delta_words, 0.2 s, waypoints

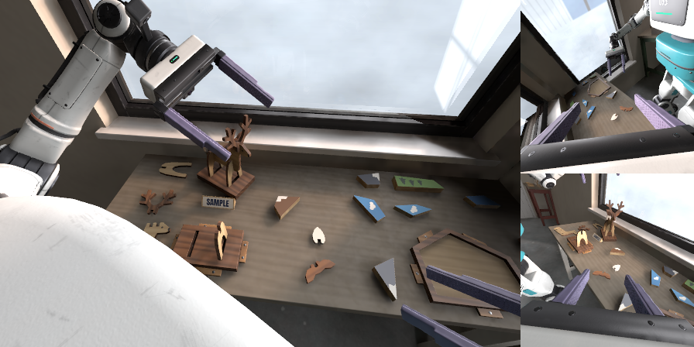R 267 391 104, -55 53 65, 76 0 64, 83. L -23 219 332, 79 49 -37, -54 27 -80, 128. Base. Head 35 46. Camera 589, 0 72 69, 100 0 0

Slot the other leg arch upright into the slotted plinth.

R tipaway 0 L left 9 down 3 away 15 tipaway 6 cw 1 close 40 B500500499
